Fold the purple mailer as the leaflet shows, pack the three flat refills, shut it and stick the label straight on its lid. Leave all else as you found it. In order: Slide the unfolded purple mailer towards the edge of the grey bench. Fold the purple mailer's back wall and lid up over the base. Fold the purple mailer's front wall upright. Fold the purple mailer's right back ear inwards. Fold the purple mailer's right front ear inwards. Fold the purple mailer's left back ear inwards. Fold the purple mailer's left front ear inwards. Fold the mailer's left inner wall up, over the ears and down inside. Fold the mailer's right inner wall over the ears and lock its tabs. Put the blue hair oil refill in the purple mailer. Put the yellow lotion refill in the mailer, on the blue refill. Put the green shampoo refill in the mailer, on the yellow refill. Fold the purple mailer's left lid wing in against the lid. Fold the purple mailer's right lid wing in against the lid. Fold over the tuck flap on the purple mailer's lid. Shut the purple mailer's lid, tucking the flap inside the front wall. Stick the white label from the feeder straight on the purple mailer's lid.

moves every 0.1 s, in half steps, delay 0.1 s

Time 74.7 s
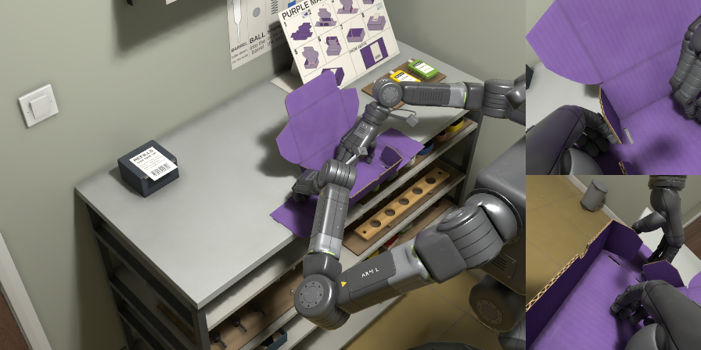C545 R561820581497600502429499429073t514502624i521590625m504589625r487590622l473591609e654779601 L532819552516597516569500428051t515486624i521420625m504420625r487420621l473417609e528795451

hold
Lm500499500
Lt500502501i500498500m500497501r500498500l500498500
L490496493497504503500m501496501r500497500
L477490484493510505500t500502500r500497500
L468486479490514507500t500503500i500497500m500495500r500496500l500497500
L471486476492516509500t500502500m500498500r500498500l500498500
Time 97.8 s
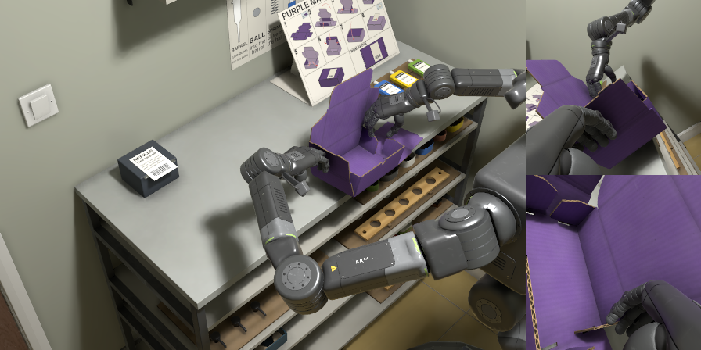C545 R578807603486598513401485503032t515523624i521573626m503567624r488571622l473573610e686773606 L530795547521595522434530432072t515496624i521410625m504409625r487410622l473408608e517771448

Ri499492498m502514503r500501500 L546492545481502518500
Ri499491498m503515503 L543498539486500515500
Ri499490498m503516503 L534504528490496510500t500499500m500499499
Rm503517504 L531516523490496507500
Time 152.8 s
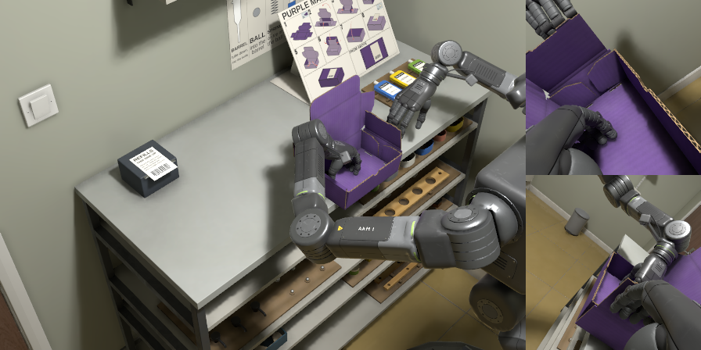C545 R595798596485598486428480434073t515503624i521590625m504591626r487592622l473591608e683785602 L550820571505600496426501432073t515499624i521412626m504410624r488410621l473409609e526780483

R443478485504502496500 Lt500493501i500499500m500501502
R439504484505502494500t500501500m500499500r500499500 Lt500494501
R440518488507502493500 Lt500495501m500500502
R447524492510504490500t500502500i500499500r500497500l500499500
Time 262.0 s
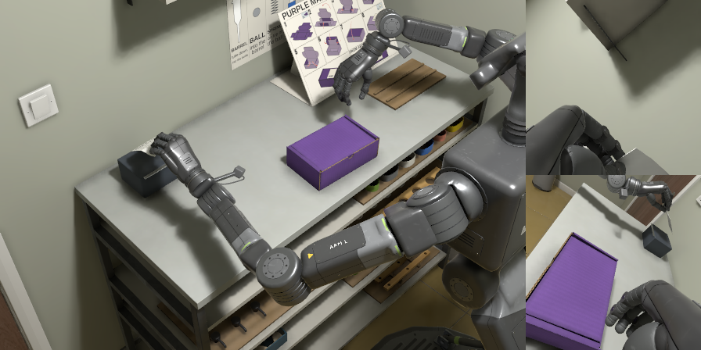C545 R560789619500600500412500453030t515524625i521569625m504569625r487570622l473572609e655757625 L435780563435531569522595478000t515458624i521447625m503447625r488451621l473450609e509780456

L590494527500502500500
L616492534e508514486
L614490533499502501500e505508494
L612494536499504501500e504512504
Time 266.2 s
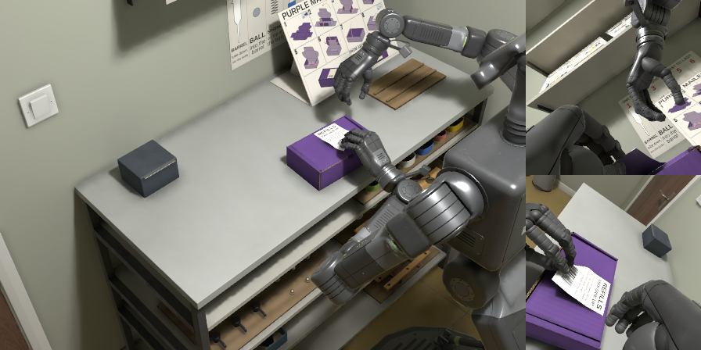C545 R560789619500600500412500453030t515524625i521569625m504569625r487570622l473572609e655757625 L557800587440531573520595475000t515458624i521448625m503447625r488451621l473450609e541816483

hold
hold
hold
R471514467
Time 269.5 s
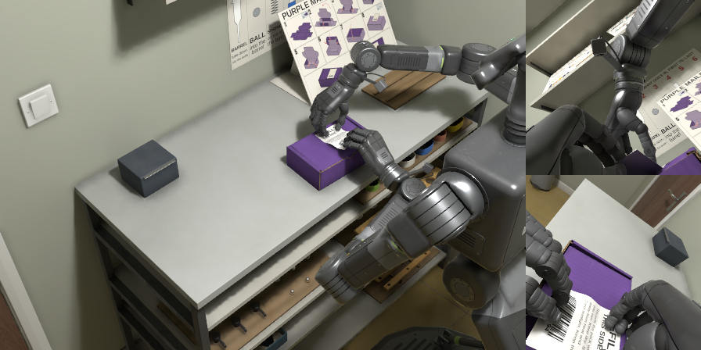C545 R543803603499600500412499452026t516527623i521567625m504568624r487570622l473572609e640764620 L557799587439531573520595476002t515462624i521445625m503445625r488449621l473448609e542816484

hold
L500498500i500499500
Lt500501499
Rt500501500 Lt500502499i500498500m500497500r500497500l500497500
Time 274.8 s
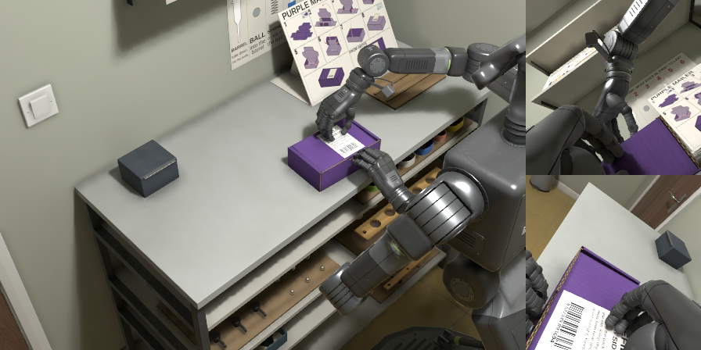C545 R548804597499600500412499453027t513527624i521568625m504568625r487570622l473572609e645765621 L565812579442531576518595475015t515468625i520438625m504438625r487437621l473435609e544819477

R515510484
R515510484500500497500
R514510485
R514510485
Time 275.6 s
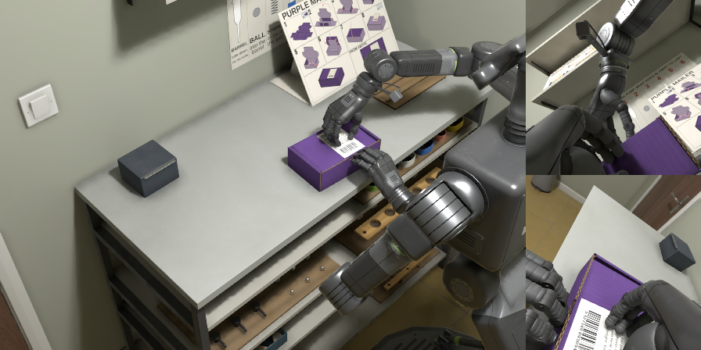C545 R552804591499600500411499454027t514526624i521568625m504568625r487570622l473572609e648764622 L565812579442531576518595475015t515468625i521438625m504438625r487437621l473435609e544819477

R514508485
R514508485
R514508485
R514508485
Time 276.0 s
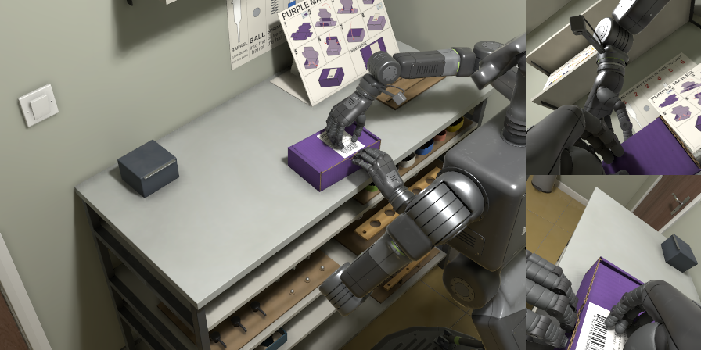C545 R554804589499600500411499454027t514526624i521568625m504568625r487570622l473572609e649764622 L565812579442531576518595475015t515468625i521438625m504438625r487437621l473435609e544819477

R512508484500500497500 Li499499501
R512508484
R514508485
R514508485
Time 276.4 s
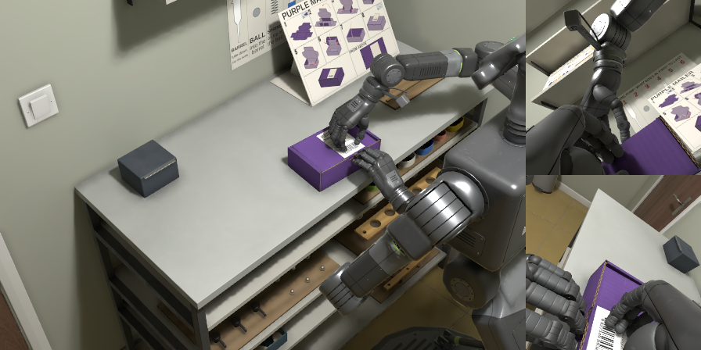C545 R556804587499600500411499454027t514526624i521568625m504568625r487570622l473572609e650764623 L565812579442531576518595475015t515468625i520439626m504438625r487437621l473435609e544819477

hold
R505506494 Li501498500
hold
hold
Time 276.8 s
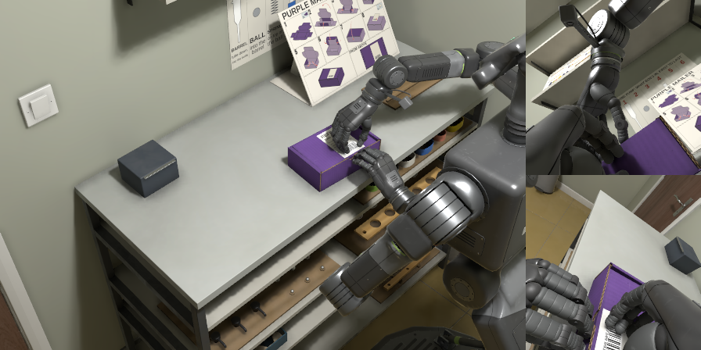C545 R557804585499600500411499454027t514526624i521568625m504568625r487570622l473572609e651765623 L565812579442531576518595475015t515468625i521438625m504438625r487437621l473435609e544819477

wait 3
R503478500 L493494475t500501500i500497501m500498500r500499500l500499500
R507452504500502497500 L486490451t500502500i500496501r500498500l500498500
R515438519499504499500t501499500i500501500m500501500r500501500 L473486444t500504500i500496500m500496500r500496500l500496500
R525446534496506499500t500497500i500502500m500502500l500501500 L459484453t500502499i500500499m500499500r500499500l500499500
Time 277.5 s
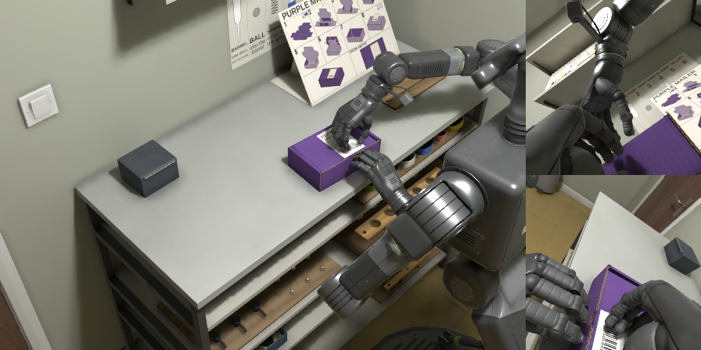C545 R558797587500600499411500455029t515525624i521569626m504569625r487570622l473572609e652761623 L562810572443531576519595475020t515470625i521434626m504436625r487435621l473433609e541817470

R534456545494506497500t500494500i500505500m500505500r500505500l500505500 L451482462t500505499i500497499m500495500r500495500l500496500e456472459
R539462552494508497500t500497500i500503500m500503500r500502500l500503500 L448482465t500502500i500499500m500498500r500498500l500498500e455468461
R539466555494508497500t500494500i500506500m500506500r500506500l500506500 L448480465t500506500i500494500m500494500r500494500l500494500
R537466554494508497500t500498500i500502500m500502500r500502500l500502500 L449480464t500503500i500497500m500497500r500497500l500497500
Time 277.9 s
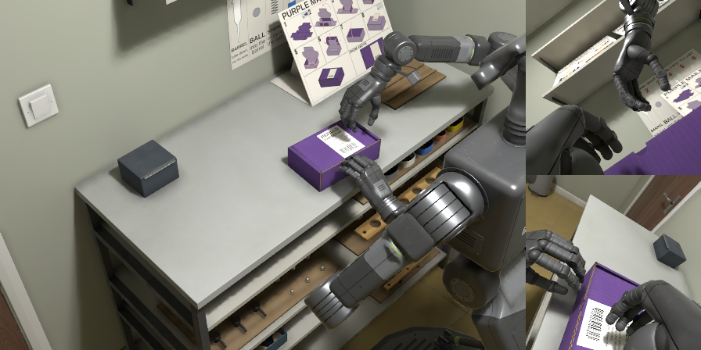C545 R566789597501600495408499460039t515520624i521574626m504574625r487574622l473577609e660758625 L551807565443531576519595475028t515474624i521432625m504432625r487431621l473429609e532811461

R537466554494508497500t500494501i500506500m500506500r500506500l500506500e538482503 L449480464t500506500i500494500m500494500r500494500l500494500
R536464552494508497500t500498501i500502500m500502500r500502500l500502500e538478503 L452482466t500502500i500498500m500498500r500498500l500498500
R537464554493508496500t500494500i500506500m500506500r500506500l500505500 L456482470t500505500i500495500m500495500r500495500l500495500
R539466552493508496500t500499500i500501500m500501500r500501500l500501500 L461484475t500503500i500498500m500498500r500498500l500498500
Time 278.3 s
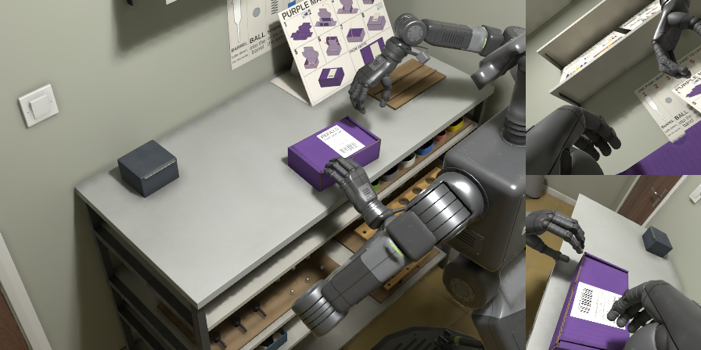C545 R572783606503600491407499464047t515516625i521578626m504578625r487579622l473581609e668755625 L543804559443531576519595475037t515479624i521427625m504427625r487426621l473425609e526804452

R539466552494510497500t500494500i500506500m500506500r500506500l500505500 L460482479t500506500i500495500m500494500r501495500l500494500
R536468550494508497500l500504500 L458484480t500503500i500498500m500498500r501498500l500498500
R522478532 L457480482t500506500i500494500m500494500r500494500l500494500
R509490511499502499500 L457480485t500502500i500498500m500498500r500498500l500498500e479460478
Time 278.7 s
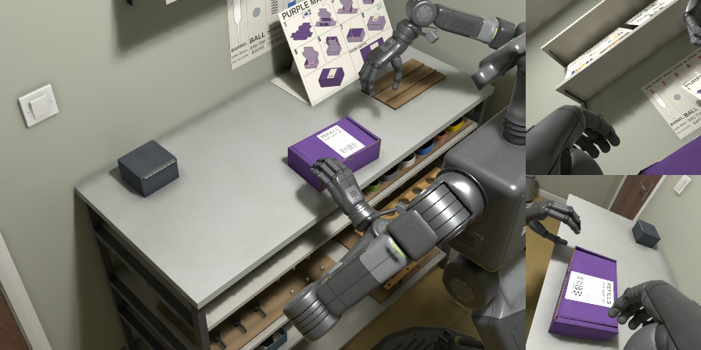C545 R580776617504599486405499470060t514510625i521584626m504584625r487585622l473587609e673753625 L533800554443531576519595475048t515485624i521422625m504421625r488421621l473419610e522797446

R500498500 L457480487t500506500i500494500m500494500r500494500l500496500
L459482492t500502500i500498500m500498500r500498500l500499500
L460482493t500507500i500493500m500494500r500494500l500497500
L463482493t500502500i500498500m500499500r500498500
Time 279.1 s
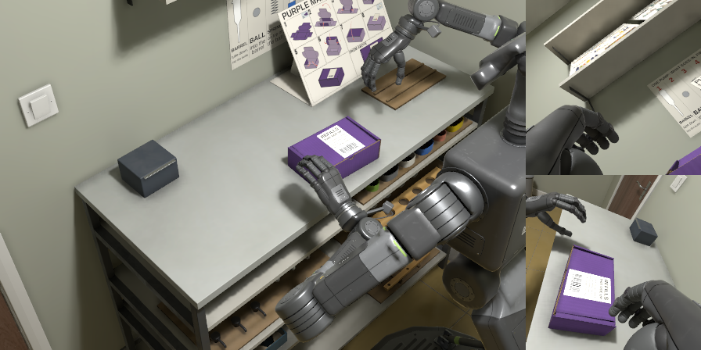C545 R580776617504599486405500470060t514509625i521584626m504585625r487585622l473587609e673753625 L526797552443531576519595475057t515489624i521418625m504417625r488417621l473415610e518790442

L464482491t500507500i500494500m500494500r500494500l500496500
L464482491t500502500i500498500m500498500r500498500
L463482493t500507500i500494500m500493500r500494500l500493498
L466482493r500495500
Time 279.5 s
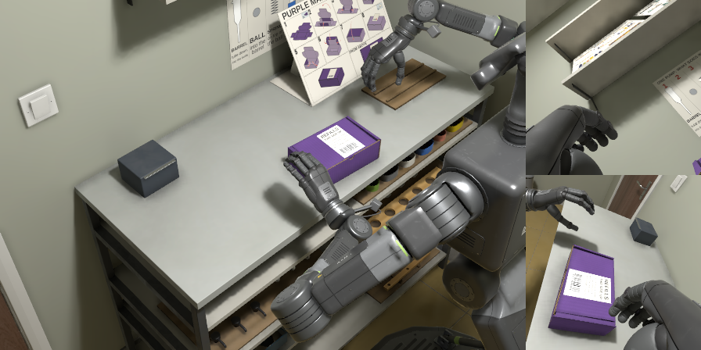C545 R580776617504599486405500470060t514509625i521584626m504585625r487585622l473587609e673753625 L517793551443531576519595475069t515495624i521411626m504411625r488411621l473410609e516784438

L477488495
hold
hold
L503498500
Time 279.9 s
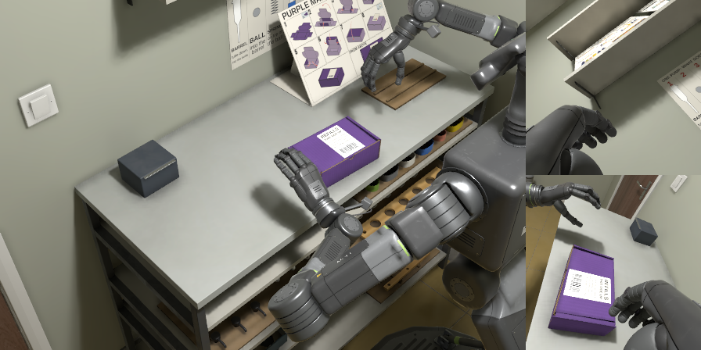C545 R580776617504599486405500470060t514509625i521584626m504585625r487585622l473587609e673753625 L514792550442531576519595475076t515499624i522408626m504408625r488407621l473406607e516782437

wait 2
L501498499
L503498497
R500498497
hold
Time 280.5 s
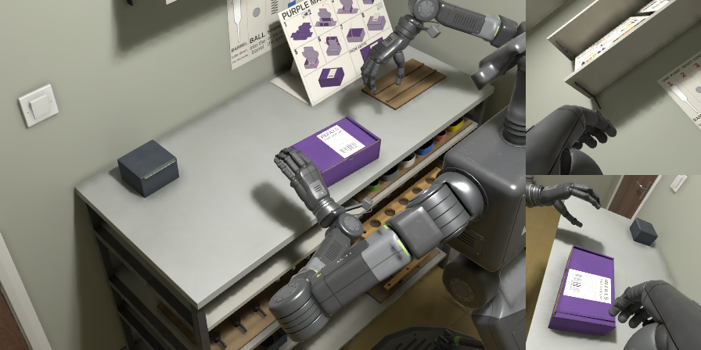C545 R580776617504599486405500470060t514509625i521584626m504585625r487585622l473587609e673753625 L514792550442531576519595475076t515499624i522408626m504408625r488407621l473406607e516782437

hold
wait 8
L503498500
hold
hold
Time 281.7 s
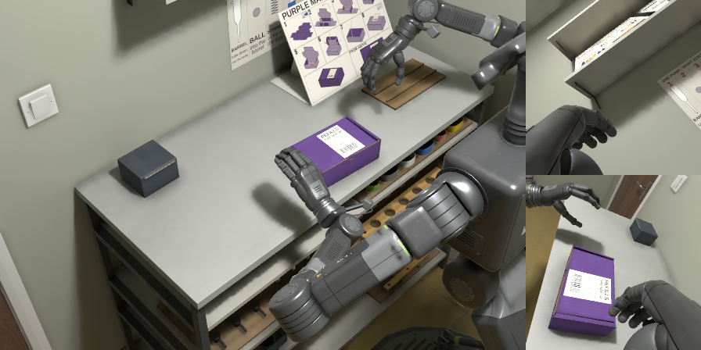C545 R580776617504599486405500470060t514509625i521584626m504585625r487585622l473587609e673753625 L515792550442531576519595475076t515499624i522408626m504408625r488407621l473406607e516782437

hold
hold
hold
hold
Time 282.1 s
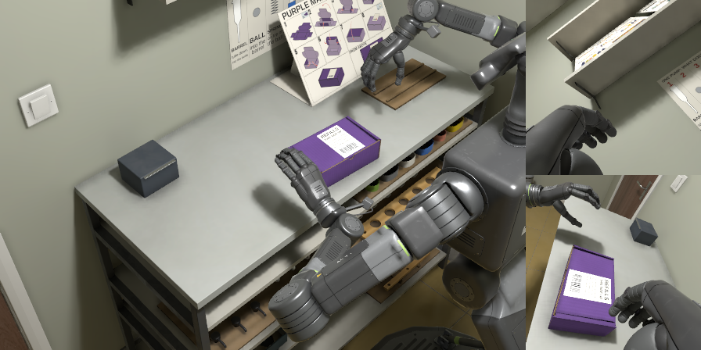C545 R580776617504599486405500470060t514509625i521584626m504585625r487585622l473587609e673753625 L515792550442531576519595475076t515499624i522408626m504408625r488407621l473406607e516782437

done
